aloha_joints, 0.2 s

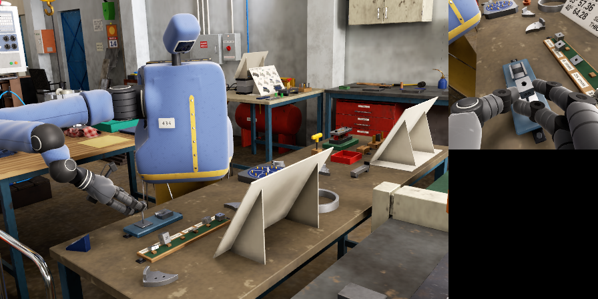R joints 87 56 -87 116 -64 43 138, 570 -133 948, -44 64 -63, 88 44 -16, 2, tips 0 -16 176, 15 22 180, -15 -4 166. Torso joints 602. Base. Camera 1875 111 1460, -97 3 -25, 4 100 -4
[1.520, 0.985, -1.515, 2.022, -1.122, 0.758, 2.405, 0.02, 0.000, -0.016, 0.176, 0.015, 0.022, 0.180, -0.015, -0.004, 0.166, 0.602, 0.000, 0.000, 0.000]

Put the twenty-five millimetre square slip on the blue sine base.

[1.514, 0.986, -1.516, 2.021, -1.117, 0.754, 2.402, 0.00, 0.000, -0.005, 0.171, 0.015, 0.010, 0.176, -0.015, -0.006, 0.165, 0.602, 0.000, 0.000, 0.000]
